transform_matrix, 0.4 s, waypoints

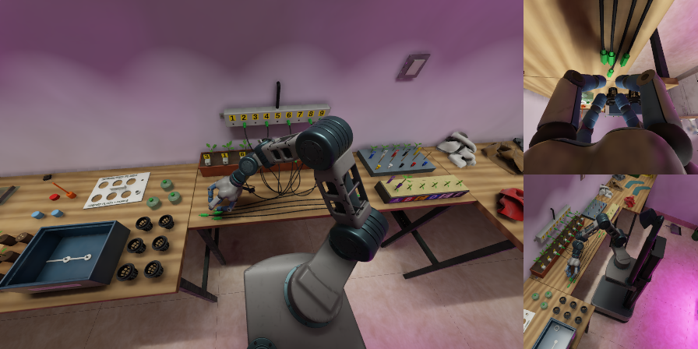R 419 292 80, -7 62 -78, -76 47 45, 29, tips 0 -24 158, 24 0 157, 0 24 157, -24 0 157. Base. Head -8 50. Camera 16 152 724, 64 -9 -77, -14 -99 0
matrix: -0.648 -0.759 -0.069 0.419 -0.621 0.474 0.624 0.292 -0.441 0.447 -0.778 0.080; gripper: 0.029; thumb: 0.000 -0.024 0.158; index: 0.024 0.000 0.157; middle: 0.000 0.024 0.157; ring: -0.024 0.000 0.157
base: 0.000 0.000 0.000
head: -0.141 0.872

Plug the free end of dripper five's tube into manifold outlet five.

matrix: -0.652 -0.754 -0.071 0.420 -0.617 0.474 0.629 0.293 -0.441 0.454 -0.774 0.029
